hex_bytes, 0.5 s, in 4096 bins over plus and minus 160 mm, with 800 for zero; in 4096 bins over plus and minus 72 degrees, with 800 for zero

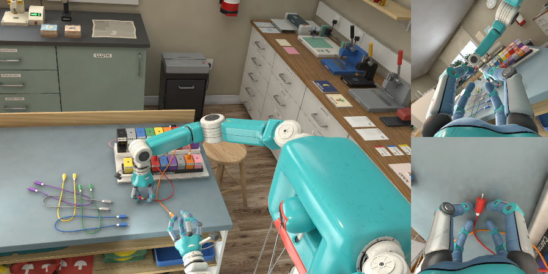R -104 1109 1173, 9 100 -3, 63 -4 78, 38, tips 0 -26 123, 25 0 122, 0 26 123, -26 0 123. L 42 939 915, -30 -26 92, 95 0 31, 30, tips 0 21 123, 21 0 123, 0 -21 123, -22 0 123. Base. Camera 1123, 7 56 82, 99 -12 0

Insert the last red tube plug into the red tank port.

8058107EB800800800E1580089E80276B80080780076180189B800802800800800800800800C40800800800800800800800800800800800800800800800
